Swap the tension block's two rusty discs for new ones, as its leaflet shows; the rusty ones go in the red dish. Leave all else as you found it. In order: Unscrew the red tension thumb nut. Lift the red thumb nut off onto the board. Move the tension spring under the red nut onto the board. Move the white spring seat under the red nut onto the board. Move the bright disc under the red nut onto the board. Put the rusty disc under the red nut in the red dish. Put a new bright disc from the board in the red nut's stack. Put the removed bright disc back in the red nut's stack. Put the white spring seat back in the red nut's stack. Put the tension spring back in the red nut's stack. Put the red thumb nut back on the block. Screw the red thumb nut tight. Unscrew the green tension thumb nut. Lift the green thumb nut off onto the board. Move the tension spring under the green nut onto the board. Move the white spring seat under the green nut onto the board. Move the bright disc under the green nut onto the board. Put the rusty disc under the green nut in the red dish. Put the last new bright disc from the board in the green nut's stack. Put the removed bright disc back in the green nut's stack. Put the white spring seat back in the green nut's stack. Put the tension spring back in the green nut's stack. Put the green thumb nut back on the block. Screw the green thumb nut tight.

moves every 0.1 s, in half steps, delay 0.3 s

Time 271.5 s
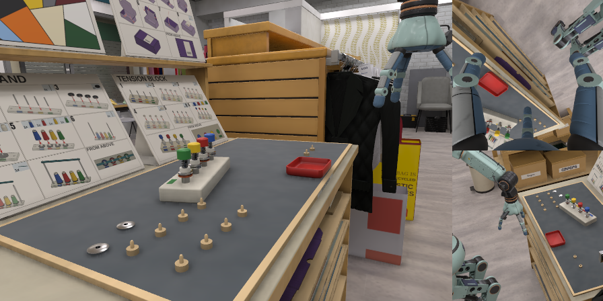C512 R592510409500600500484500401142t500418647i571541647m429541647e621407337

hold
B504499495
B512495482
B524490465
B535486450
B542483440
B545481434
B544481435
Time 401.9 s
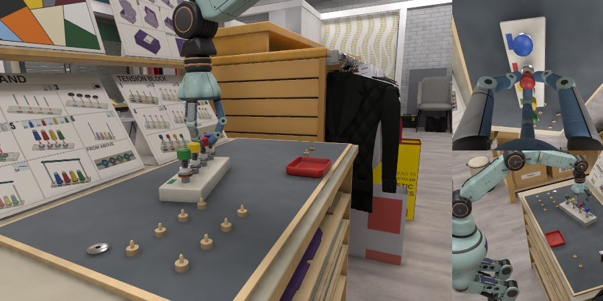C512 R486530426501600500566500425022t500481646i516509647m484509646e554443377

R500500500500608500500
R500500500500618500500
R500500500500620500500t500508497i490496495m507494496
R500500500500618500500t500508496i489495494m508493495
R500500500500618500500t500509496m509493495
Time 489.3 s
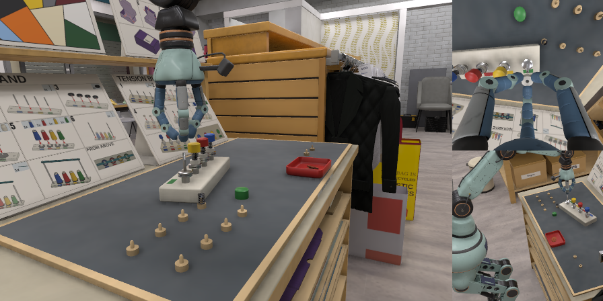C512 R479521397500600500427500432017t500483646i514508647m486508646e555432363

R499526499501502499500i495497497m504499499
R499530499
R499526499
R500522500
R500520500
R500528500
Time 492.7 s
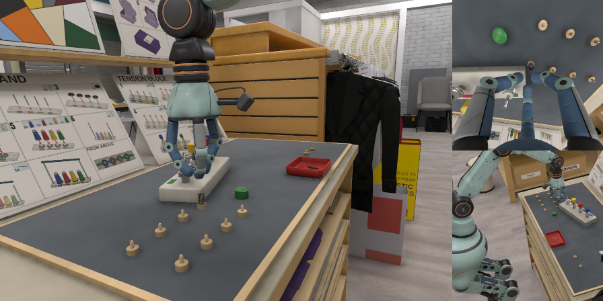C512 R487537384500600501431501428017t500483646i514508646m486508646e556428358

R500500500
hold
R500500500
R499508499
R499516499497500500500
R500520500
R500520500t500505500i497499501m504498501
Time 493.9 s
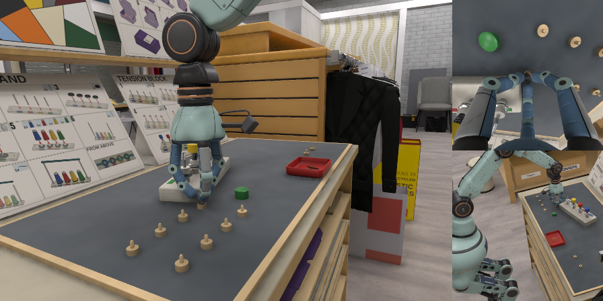C512 R487546382500600500433500426014t500486647i514508647m487508647e554431359

Rt500504497i494497496m506496496
hold
Rm506497497
R500498500i495497497
R500486500
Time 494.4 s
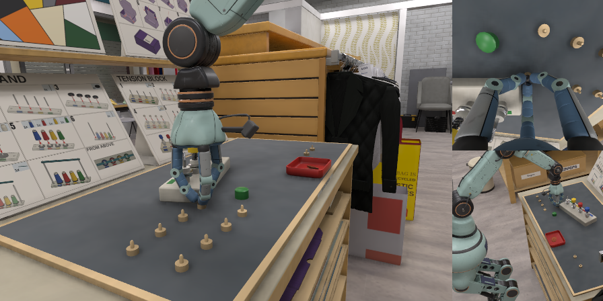C512 R487547382500600500432500426009t500488647i511506647m489506647e553432359

R499470501
R496454507
R491446517
R482442531
R474440543
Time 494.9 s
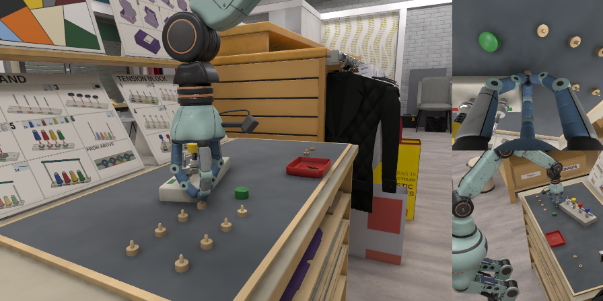C512 R487544383500600500432500426008t500488647i511506646m490506647e554431359

R471440549
R472446546
R479460536
R485474525
R493486512
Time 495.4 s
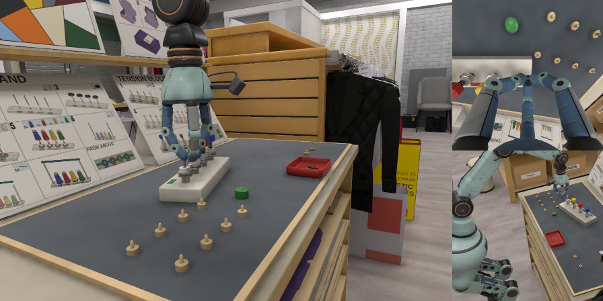C512 R482528391500600499432500426008t500488647i511506646m490506647e556430361

R497496503
hold
hold
R500512500
R499522501501498501500
R499524501
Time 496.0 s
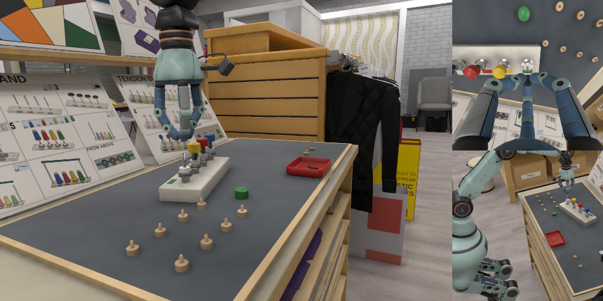C512 R479521397500600500432500426008t500488647i511506646m490506647e555432363

R500522500
R500518500
R500516500
R500520500
R500526500
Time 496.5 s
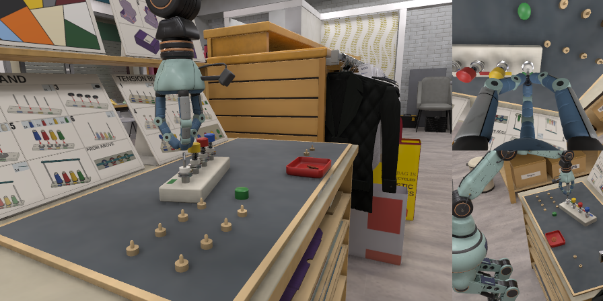C512 R479526397500600500433500426008t500488647i511506646m490506647e554433363

R500528500
R503524500t500503498i497497498m504498497
R500512500t500501499i499499499m501499499
R500504500t500499500i501501500m499501500
R500500500t500497500i502502500m497502500
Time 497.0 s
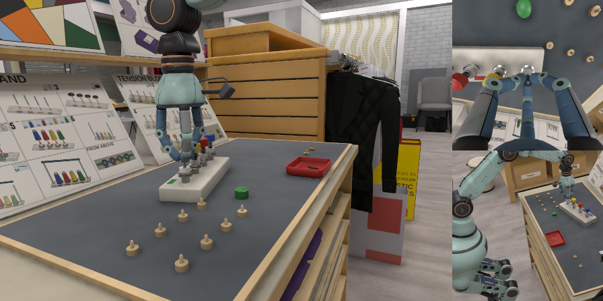C512 R479532397500600500433500426008t500488647i511506646m490506647e552435364

Rt500495500i503502500m496502500
Rt500496500i503502500
Ri501501500m497502500
hold
hold
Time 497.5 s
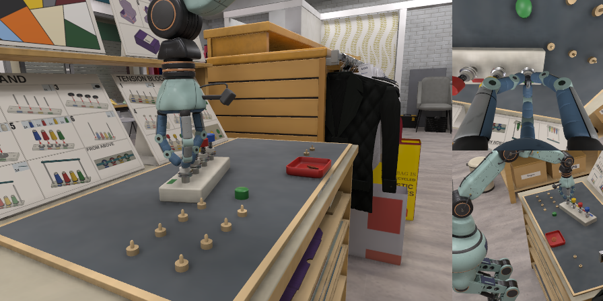C512 R479534397499600500433500426014t500485646i514508646m487507647e552436364

hold
R500482500
R500466500t500494500i506503500m495503500
R504460499t500493500i506504500
R511464498
R537476496
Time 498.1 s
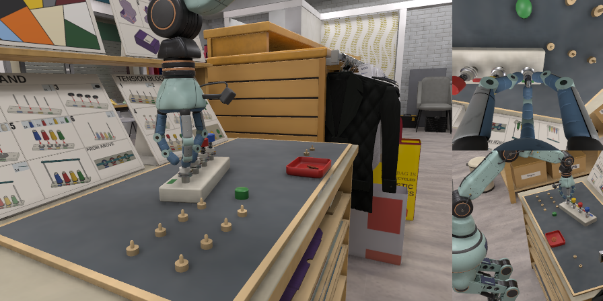C512 R479532397500600500433500426019t500483646i515509646m484509647e552435364

R562492494m499501500
R578516490
R581538490
R574556491
R561562492
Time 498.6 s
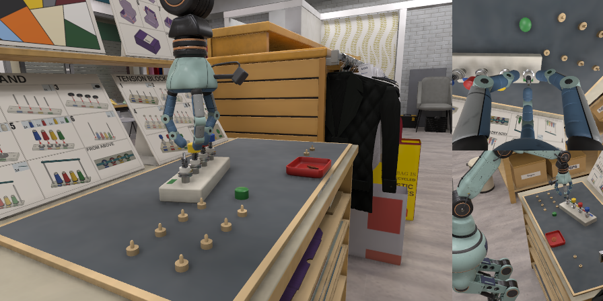C512 R487525396499600500433500426032t500476646i521512646m479512647e559427362

R543552493500500497500
R527534497
R514518498
hold
hold
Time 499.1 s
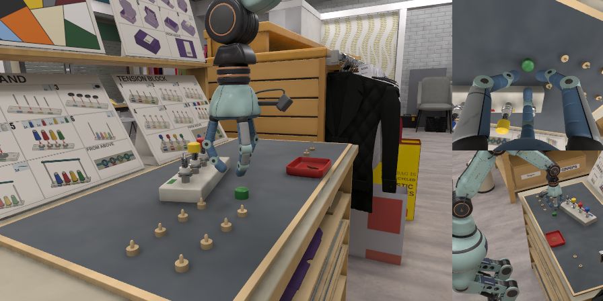C512 R504538394500600500433500426033t500476646i521512647m479512647e565422361

hold
R500512500
R500524500500502500500
R500530500
R500528500t500505500i496497500m504497500
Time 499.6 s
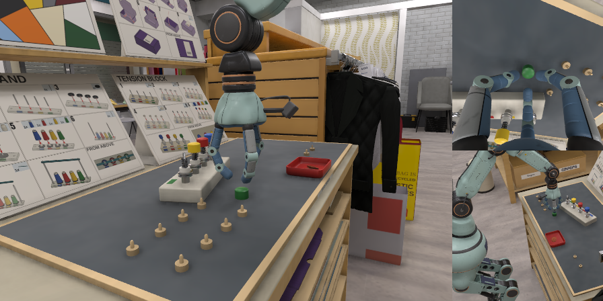C512 R506541393500600500433500426033t500476646i521512647m479512647e565422362

R500524500
R500522500t500505500i496497500m504497500
R500514500t500505500i496497500m504497500
Rt500502499i497499499m503499499
Rt500504498i493496497m507496497
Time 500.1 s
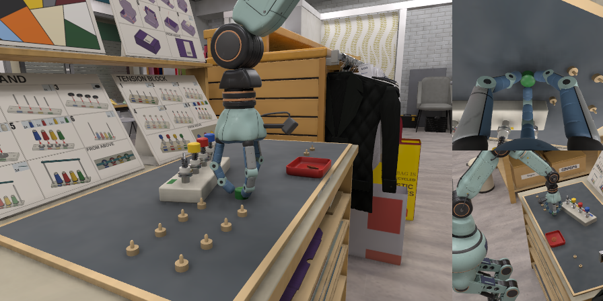C512 R506548393500600500432500426025t500480647i518510647m482510647e562425363

Rt500507496i489494494m511494494
Rt500508496
hold
Rt500507497
R500496500
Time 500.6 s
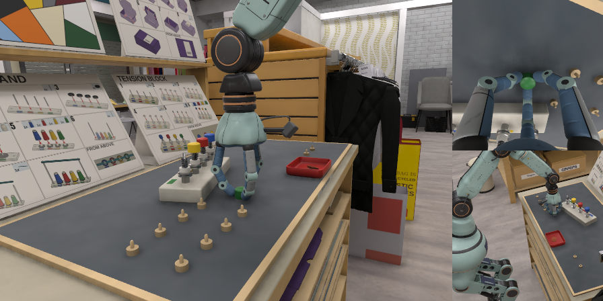C512 R506549393500600500433500426021t500482646i517509646m484509646e561426364

R500482500
R497464500500494500500
R480452502500462500500
R463448504500430500500
R449448507500414500500
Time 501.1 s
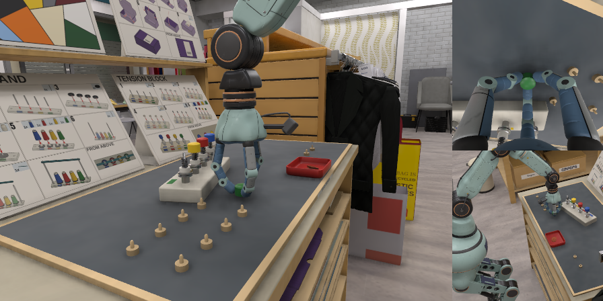C512 R506547393500600500433500426021t500482646i517509646m484509646e562425363

R443446507500412500500
R439446508500412500500
R437446509500412500500
R440448509500412500500
R447456508500414500500
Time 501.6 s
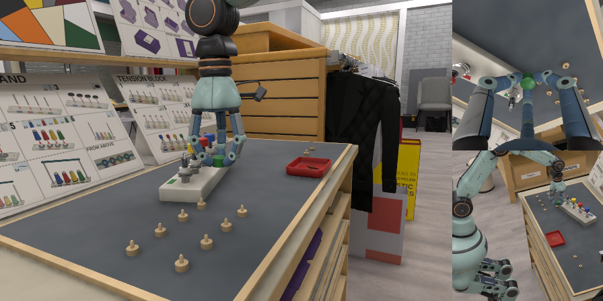C512 R494532395500600500495500400021t500482646i517509646m484509646e562425362

R459464506500412503500
R469474505500416503500
R483486502500448500500
hold
hold
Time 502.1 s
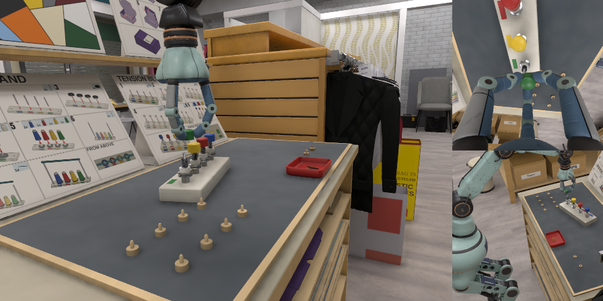C512 R480520397500600500570500429021t500482646i517509646m484509646e556430363

hold
R501514499
R501526499
R500532500501500501500
R500532500
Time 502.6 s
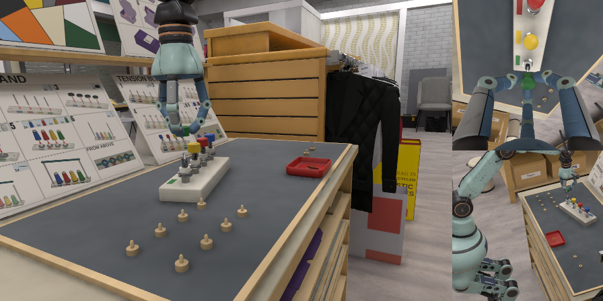C512 R479519397500600500580500440021t500482646i517509646m484509646e555432363

R500526500
R500520500
R500516500
R500514500
hold
